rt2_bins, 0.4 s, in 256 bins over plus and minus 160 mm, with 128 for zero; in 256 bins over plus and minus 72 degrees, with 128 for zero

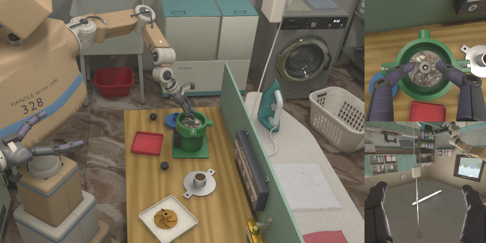R 363 -211 619, 23 97 -7, -97 24 4, 126, tips 0 -74 146, 0 74 147. L 389 508 202, 48 28 -83, 50 -87 0, 36, tips 0 27 146, 0 -26 147. Base. Camera 926 -703 1226, -34 70 -63, 88 47 5

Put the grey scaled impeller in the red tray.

0 128 128 128 128 128 128 0 128 128 128 128 128 128 128 128 103 128 128 128 181 128 128 128 128 128 128 128 128 128
